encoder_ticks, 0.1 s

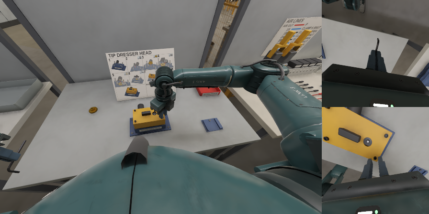R joints 81 30 -91 108 -100 86 41, 405 -76 976, 1 0 -100, 61 -79 0, 17. L joints 90 103 -89 129 -89 91 -154, 276 422 1048, 0 0 -100, 0 100 0, 4. Torso joints 475. Base. Head -10 50. Camera 105 -13 1398, 63 -11 -77, -17 -99 0
2966,2389,1008,3278,911,3031,2514,17,3073,3223,1038,3515,1036,3085,295,4,475,0,0,2048,1935,2617

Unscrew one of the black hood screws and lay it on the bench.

2954,2387,1000,3273,897,3021,2513,17,3073,3223,1038,3516,1037,3085,296,0,475,0,0,2048,1934,2616
